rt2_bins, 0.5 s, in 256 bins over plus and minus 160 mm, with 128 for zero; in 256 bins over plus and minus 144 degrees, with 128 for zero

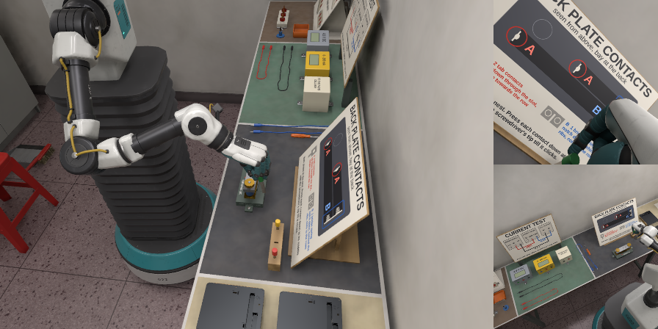R 484 -431 181, 20 -11 -97, 97 -10 22, 1, tips 15 35 124, 16 60 126, 7 44 65, -10 42 57, -22 41 52. Base. Camera 505 -1077 877, -6 70 -71, 100 3 -5

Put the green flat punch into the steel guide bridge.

0 106 197 111 132 135 128 255 128 128 128 128 128 128 128 128 128 128 128 128 128 128 128 128 128 128
